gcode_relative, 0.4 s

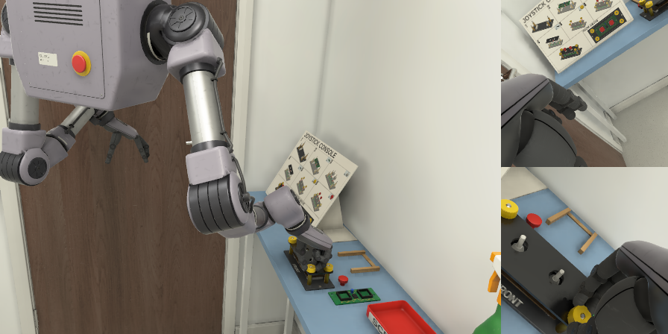R 254 -465 865, -1 -1 -100, 70 -71 0, 17, tips 16 31 124, 22 62 125, 5 63 125, -11 41 60, -27 37 55. L 320 190 1018, 0 -1 -100, -70 72 0, 96, tips 15 12 123, 26 -105 124, 5 -106 125, -16 -106 122, -40 -102 103. Base. Camera -721 -684 1484, 87 37 -34, 41 -91 6

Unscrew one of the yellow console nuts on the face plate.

T1 G91 G1 X-2.2 Y0.3 Z0.6 A0.4 B0.1 C40.0 S2.0
T1 M100 (ring) 0.0 1.0 -2.4
T1 M100 (little) 0.0 0.5 -1.5
